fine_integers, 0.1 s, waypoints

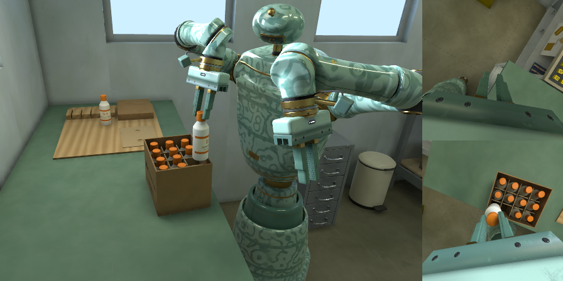R 476 116 303, 23 6 -97, 29 -96 1, 25. L 457 487 294, -1 35 -94, 100 0 -1, 16. Base. Camera 919 825 617, -51 -75 -43, -84 55 4
47551,11565,30279,-30583,-4509,-3668,2451,45688,48695,29416,-20259,-20194,-3525,1605,0,0,0

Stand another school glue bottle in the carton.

47841,11594,29707,-30581,-4509,-3676,1465,45674,48722,29421,-20257,-20192,-3527,1605,-28,7,-2
